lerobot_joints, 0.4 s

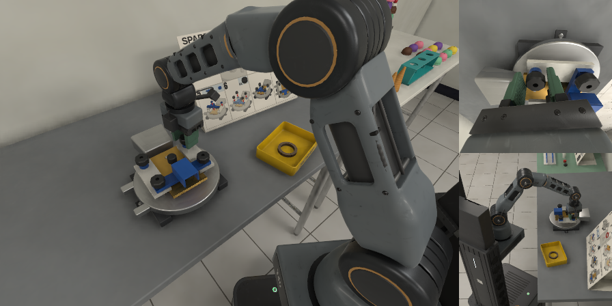R joints 50 30 91 0 58 -96, 379 -380 97, 1 -1 -100, -72 69 -1, 39. Torso joints 456. Base. Camera 311 108 529, -8 -70 -71, -100 9 2
{"j1.pos": 50.0, "j2.pos": 30.3, "j3.pos": 91.5, "j4.pos": 0.0, "j5.pos": 57.7, "j6.pos": -96.3, "grip.pos": 42, "t1.pos": 455.9, "forward.pos": 0.0, "left.pos": 0.0, "turn_left.pos": 0.0}

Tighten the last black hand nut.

{"j1.pos": 49.9, "j2.pos": 30.3, "j3.pos": 91.4, "j4.pos": -0.1, "j5.pos": 57.7, "j6.pos": -127.7, "grip.pos": 0, "t1.pos": 455.9, "forward.pos": 0.1, "left.pos": 0.0, "turn_left.pos": 0.0}
